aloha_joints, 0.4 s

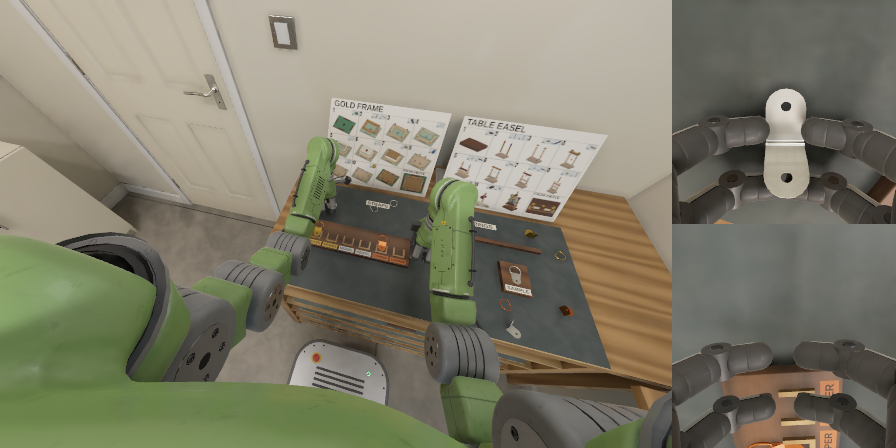R joints -7 -20 79 54 120 148 -51, 480 -151 876, 0 0 -100, -100 4 0, 11, tips 18 -14 130, 18 14 130, -18 14 131, -18 -14 131. L joints -1 34 6 71 123 144 148, 609 187 834, 0 0 -100, -91 -41 0, 18, tips 18 17 131, 18 -16 131, -18 -9 127, -18 8 127. Torso joints 670. Base. Camera 103 18 1505, 54 14 -83, 25 -97 0
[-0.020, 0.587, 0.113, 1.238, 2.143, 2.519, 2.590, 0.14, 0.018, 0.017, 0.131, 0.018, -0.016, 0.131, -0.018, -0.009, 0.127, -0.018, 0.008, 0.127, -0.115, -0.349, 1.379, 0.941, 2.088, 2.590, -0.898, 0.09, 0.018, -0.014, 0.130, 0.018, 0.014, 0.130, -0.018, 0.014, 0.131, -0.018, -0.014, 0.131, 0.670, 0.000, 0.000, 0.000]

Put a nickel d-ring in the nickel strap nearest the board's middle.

[-0.020, 0.588, 0.112, 1.237, 2.144, 2.519, 2.590, 0.02, 0.018, 0.012, 0.128, 0.018, -0.010, 0.128, -0.018, -0.011, 0.129, -0.018, 0.010, 0.129, -0.208, -0.107, 1.243, 0.805, 2.147, 2.515, -0.939, 0.29, 0.018, -0.027, 0.132, 0.018, 0.026, 0.131, -0.018, 0.026, 0.131, -0.018, -0.026, 0.131, 0.670, 0.000, 0.000, 0.000]
